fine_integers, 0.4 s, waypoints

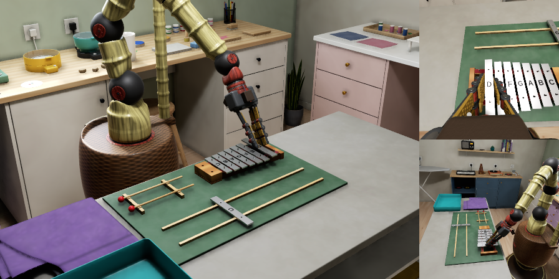R 514 213 65, 58 1 -81, 0 -100 -1, 21. Base. Camera 1610 -793 789, -72 54 -44, 60 80 -1
51391,21327,6537,-29851,24,-9597,2078,0,0,0

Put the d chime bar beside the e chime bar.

51353,21302,6137,-29852,25,-9600,1317,1,10,0
